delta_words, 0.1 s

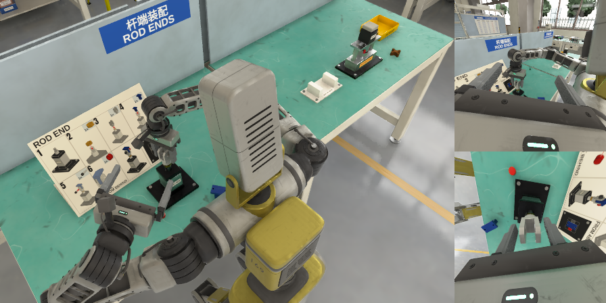R -222 914 760, 0 100 0, -89 0 47, 54. L -199 643 470, 20 7 98, 96 20 -21, 110. Base. Camera 1100, -2 76 65, 100 2 0

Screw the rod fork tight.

R ccw 27 L right 0 B500500500
